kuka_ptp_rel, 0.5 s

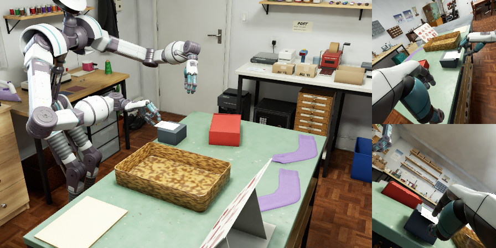R joints 62 48 -77 127 -32 -84 90, 664 -140 88, 70 -11 -71, 70 -9 71, 12, tips 21 35 154, 23 80 155, 8 55 93. L joints 73 45 -41 95 86 -75 -20, 740 184 174, -9 -13 -99, -53 84 -6, 70, tips 21 -13 153, 30 -103 155, 6 -104 155. Torso joints 498. Base. Camera 1373 -1726 843, -29 86 -41, 95 32 0

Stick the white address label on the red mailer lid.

R: PTP_REL {A1 1.13, A2 -0.32, A3 0.52, A4 -2.43, A5 1.87, A6 1.99, A7 0.58}
R: GRIP(11.5)
L: PTP_REL {A1 -0.05, A2 0.01, A3 -0.02, A4 0.02, A5 -0.01, A6 0.03, A7 0.01}
